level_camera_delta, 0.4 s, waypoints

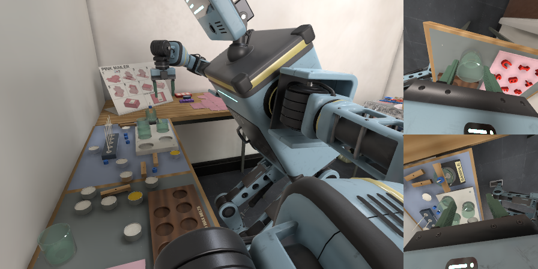R -183 245 1068, 0 100 0, 96 0 28, 70. L -1 360 114, -3 99 14, -96 1 -27, 55. Base. Camera 408, -1 40 92, 100 2 0

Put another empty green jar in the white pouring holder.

R499500500500500500500 L500440500499500500489 B500500500
